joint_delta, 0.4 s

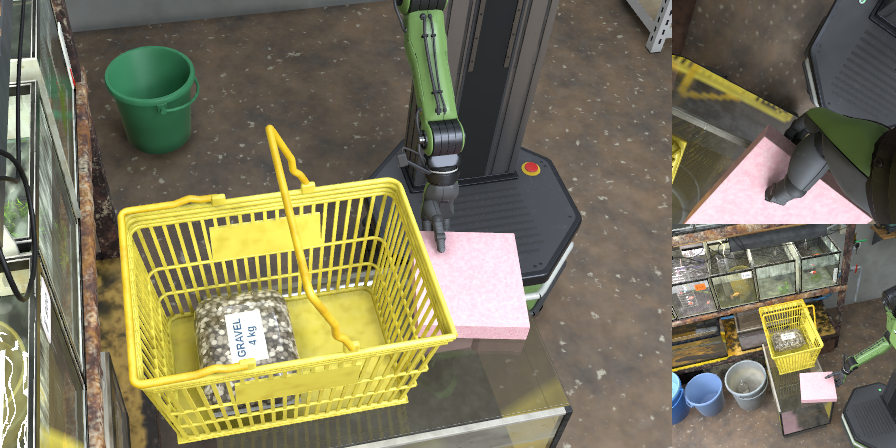R joints -21 3 79 -31 -171, 330 -218 500, 90 -10 -43, -43 8 -90, 64, tips 15 3 124, 21 82 126, 4 83 125, -12 82 122. Torso joints 639. Camera 1329 -681 1799, -64 16 -75, 21 98 3

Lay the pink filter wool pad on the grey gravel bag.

R492499498545500480t501516501i500494500m500495500r500493500
